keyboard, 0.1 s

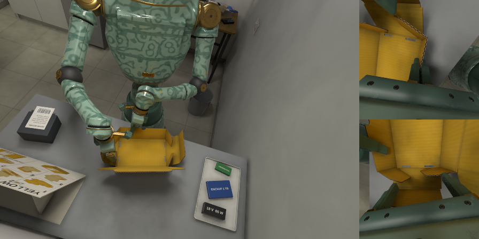R -135 811 378, 10 99 12, 27 9 -96, 104. L -68 860 487, -24 90 -37, -7 36 93, 3. Base. Camera 901, 16 82 56, 98 -19 0

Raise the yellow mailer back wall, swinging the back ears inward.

R> w1 x1
